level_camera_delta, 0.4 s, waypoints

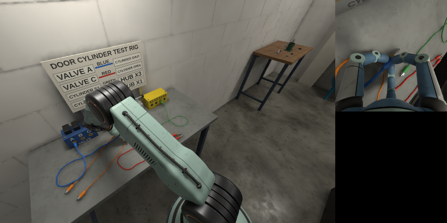R -249 683 544, 44 82 37, 87 -30 -39, 10, tips 0 -14 133, 8 5 131, -13 8 133. Base. Camera 703, 0 68 73, 100 0 0

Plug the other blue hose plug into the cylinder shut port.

R507482492500500500490t500504498i498499499m506496496 B500500500
